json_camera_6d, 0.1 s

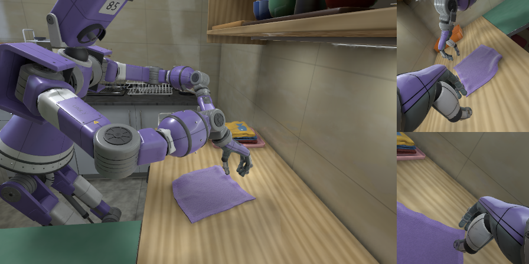R 123 134 800, -4 92 38, 96 -7 27, 28, tips 15 25 125, 21 68 125, 4 69 125, -13 69 122. L 24 -21 1031, -4 92 38, -36 -37 85, 27, tips 15 -26 124, 21 -68 126, 4 -68 125, -12 -68 122. Base. Camera 528, 4 -92 -38
{"right": {"position": [0.123, 0.134, 0.800], "rotation": [-0.274, -0.380, 0.884, 0.961, -0.068, 0.269], "gripper": 0.028, "thumb": [0.015, 0.025, 0.125], "index": [0.021, 0.068, 0.125], "middle": [0.004, 0.069, 0.125], "ring": [-0.013, 0.069, 0.122]}, "left": {"position": [0.024, -0.021, 1.031], "rotation": [-0.930, 0.108, -0.351, -0.365, -0.370, 0.855], "gripper": 0.027, "thumb": [0.015, -0.026, 0.124], "index": [0.021, -0.068, 0.126], "middle": [0.004, -0.068, 0.125], "ring": [-0.012, -0.068, 0.122]}, "base": [0.000, 0.000, 0.000]}

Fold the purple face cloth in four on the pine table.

{"right": {"position": [0.132, 0.144, 0.775], "rotation": [-0.287, -0.378, 0.880, 0.957, -0.074, 0.280], "gripper": 0.029, "thumb": [0.015, 0.025, 0.125], "index": [0.021, 0.069, 0.126], "middle": [0.004, 0.069, 0.125], "ring": [-0.013, 0.068, 0.122]}, "left": {"position": [0.025, -0.021, 1.031], "rotation": [-0.930, 0.108, -0.351, -0.365, -0.370, 0.854], "gripper": 0.027, "thumb": [0.015, -0.025, 0.124], "index": [0.021, -0.068, 0.126], "middle": [0.004, -0.069, 0.125], "ring": [-0.013, -0.069, 0.122]}, "base": [0.000, 0.000, 0.000]}
